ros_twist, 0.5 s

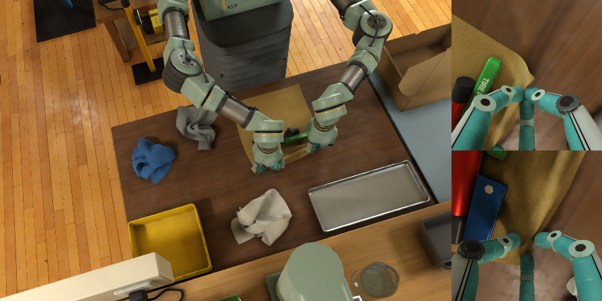R 601 -80 815, 0 0 -100, 99 -11 0, 22, tips 0 -18 146, 17 10 146, -17 10 146. L 592 90 835, 0 0 -100, 50 87 0, 0, tips 0 6 147, 7 -7 147, -7 -4 142. Base. Camera 1037 -252 1953, -42 5 -91, 27 96 -7

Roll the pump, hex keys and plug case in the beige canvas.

right_twist: {linear: {x: -0.015, y: 0.001, z: 0.000}, angular: {x: 0.00, y: 0.00, z: 0.00}}
right_gripper: {position: 0.008}
right_thumb: {thumb_x: 0.000, thumb_y: 0.013, thumb_z: -0.001}
right_index: {index_x: -0.010, index_y: -0.008, index_z: 0.000}
right_middle: {middle_x: 0.007, middle_y: -0.004, middle_z: 0.000}
left_twist: {linear: {x: 0.000, y: 0.000, z: 0.000}, angular: {x: 0.00, y: 0.00, z: 0.00}}
left_gripper: {position: 0.020}
left_thumb: {thumb_x: 0.000, thumb_y: 0.000, thumb_z: 0.000}
left_index: {index_x: 0.000, index_y: 0.000, index_z: 0.000}
left_middle: {middle_x: 0.000, middle_y: 0.000, middle_z: 0.000}
cmd_vel: {linear: {x: 0.000, y: 0.000}, angular: {z: 0.000}}
